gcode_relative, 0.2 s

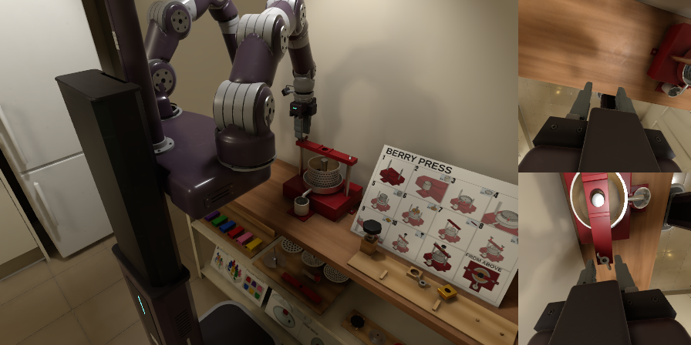R 499 6 1045, 1 0 -100, -100 -8 -1, 36. L 418 210 1033, 1 0 -100, 6 -100 0, 45. Base. Camera -337 -653 1539, 58 62 -53, 71 -70 -4

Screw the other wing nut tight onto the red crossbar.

T1 G91 G1 X-3.9 Y-10.7 Z17.4
